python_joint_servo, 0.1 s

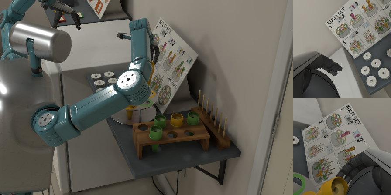R joints 137 21 -85 80 95 -77 31, 613 -33 228, 0 0 -100, 85 52 0, 36, tips 15 21 124, 22 71 125, 4 72 126. L joints 163 76 -81 120 107 -110 48, 394 338 274, 0 0 -100, -100 0 0, 96, tips 15 12 123, 21 -106 124, 4 -106 125. Torso joints 112. Base. Camera -169 -1404 1055, 42 74 -53, 88 -48 3
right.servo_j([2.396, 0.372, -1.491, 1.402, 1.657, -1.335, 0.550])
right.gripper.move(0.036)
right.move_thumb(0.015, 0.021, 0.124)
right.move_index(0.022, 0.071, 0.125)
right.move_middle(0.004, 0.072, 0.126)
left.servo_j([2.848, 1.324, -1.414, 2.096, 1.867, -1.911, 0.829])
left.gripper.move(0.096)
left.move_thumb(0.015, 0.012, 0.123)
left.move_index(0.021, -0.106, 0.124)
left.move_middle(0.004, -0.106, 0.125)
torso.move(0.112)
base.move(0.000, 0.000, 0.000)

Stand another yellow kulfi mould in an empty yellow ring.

right.servo_j([2.381, 0.385, -1.502, 1.445, 1.622, -1.310, 0.574])
right.gripper.move(0.021)
right.move_thumb(0.016, 0.041, 0.119)
right.move_index(0.021, 0.059, 0.122)
right.move_middle(0.004, 0.064, 0.123)
